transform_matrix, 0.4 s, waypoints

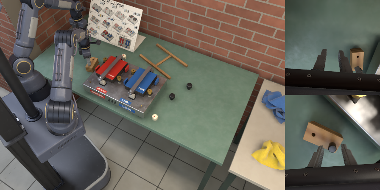R 442 204 905, 0 0 -100, -44 -90 0, 42. L 511 368 988, 0 0 -100, 35 -94 0, 28. Base. Camera -82 -954 2096, 40 47 -79, 75 -66 -1
right matrix: 0.896 -0.444 0.002 0.442 -0.444 -0.896 -0.003 0.204 0.003 0.002 -1.000 0.905; gripper: 0.042
left matrix: 0.937 0.349 0.004 0.511 0.349 -0.937 -0.001 0.368 0.004 0.002 -1.000 0.988; gripper: 0.028
base: 0.000 0.000 0.000

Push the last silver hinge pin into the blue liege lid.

right matrix: 0.896 -0.444 -0.003 0.442 -0.444 -0.896 0.004 0.204 -0.004 -0.002 -1.000 0.905; gripper: 0.000
left matrix: 0.937 0.349 0.005 0.511 0.349 -0.937 0.000 0.368 0.005 0.002 -1.000 0.987
